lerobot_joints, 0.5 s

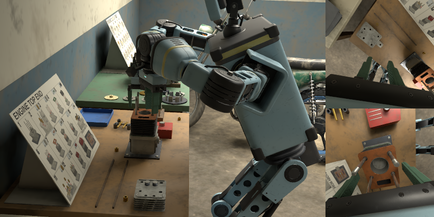R joints 129 15 -101 102 100 -80 -5, 441 -8 194, 0 0 -100, -100 0 0, 110. L joints 138 72 -91 123 -73 102 82, 389 336 301, 0 -1 -100, 49 -87 1, 40. Torso joints 411. Base. Camera 292 1693 760, 4 -95 -32, -100 -6 3
{"right_j1.pos": 128.7, "right_j2.pos": 14.6, "right_j3.pos": -101.0, "right_j4.pos": 101.7, "right_j5.pos": 100.4, "right_j6.pos": -80.1, "right_j7.pos": -4.9, "right_grip.pos": 100, "left_j1.pos": 138.5, "left_j2.pos": 71.6, "left_j3.pos": -91.4, "left_j4.pos": 122.8, "left_j5.pos": -73.1, "left_j6.pos": 102.3, "left_j7.pos": 82.1, "left_grip.pos": 36, "t1.pos": 411.3, "forward.pos": 0.0, "left.pos": 0.0, "turn_left.pos": 0.0}

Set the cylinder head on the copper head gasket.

{"right_j1.pos": 136.7, "right_j2.pos": 25.6, "right_j3.pos": -95.7, "right_j4.pos": 107.9, "right_j5.pos": 108.9, "right_j6.pos": -87.4, "right_j7.pos": -3.1, "right_grip.pos": 100, "left_j1.pos": 126.4, "left_j2.pos": 78.8, "left_j3.pos": -94.4, "left_j4.pos": 125.9, "left_j5.pos": -85.1, "left_j6.pos": 93.3, "left_j7.pos": 25.6, "left_grip.pos": 100, "t1.pos": 412.1, "forward.pos": 0.0, "left.pos": 0.0, "turn_left.pos": 0.0}
